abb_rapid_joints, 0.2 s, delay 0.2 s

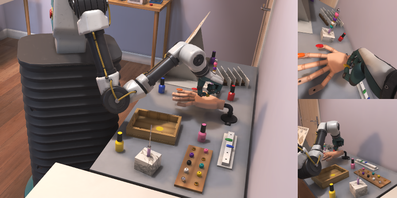R joints 11 22 120 26 -86 1, 476 -284 101, 3 0 -100, 98 20 3, 3, tips 18 34 106, 19 58 108, 7 44 64, -10 42 58, -22 41 52. Torso joints 295. Camera -132 -1349 761, 28 82 -50, 96 -28 7
MoveAbsJ [11.4,21.9,120.3,25.6,-86.3,1.0], vmax, fine, tool0;
g_MoveTo 2.7;
Set_thumb [17.9,33.6,106.1];
Set_index [18.6,58.5,107.7];
Set_middle [6.7,44.0,64.3];
Set_ring [-10.3,41.6,57.7];
Set_little [-21.6,41.3,52.3];
Set_torso [294.9];

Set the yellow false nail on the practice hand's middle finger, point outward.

MoveAbsJ [5.9,16.9,130.4,39.5,-94.5,-21.6], vmax, fine, tool0;
g_MoveTo 0.3;
Set_thumb [17.9,36.9,104.4];
Set_index [19.3,54.4,105.5];
Set_middle [6.7,44.0,64.2];
Set_ring [-10.4,41.7,57.6];
Set_little [-21.2,41.3,52.1];
